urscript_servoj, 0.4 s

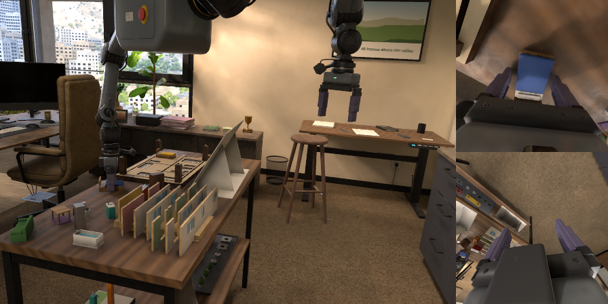R joints -34 127 9 125 -49 9 143, 367 -389 402, 0 0 -100, 0 -100 0, 94. L joints 9 63 -116 99 17 -35 -113, -34 365 22, 0 0 -100, -42 -91 0, 80. Torso joints 689. Base. Camera -552 -998 544, 62 74 -25, 78 -63 5
servoj([-0.5866, 2.2148, 0.1560, 2.1842, -0.8526, 0.1539, 2.4889]) # right
rq_move(0) # right
servoj([0.1595, 1.1066, -2.0193, 1.7274, 0.2912, -0.6085, -1.9734]) # left
rq_move(38) # left
set_torso([0.689])
set_base([0.000, 0.000, 0.0000])

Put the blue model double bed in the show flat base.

servoj([0.1593, 1.1051, -2.0184, 1.7250, 0.2895, -0.6082, -1.9720]) # left
rq_move(146) # left
set_base([0.000, 0.000, 0.0001])
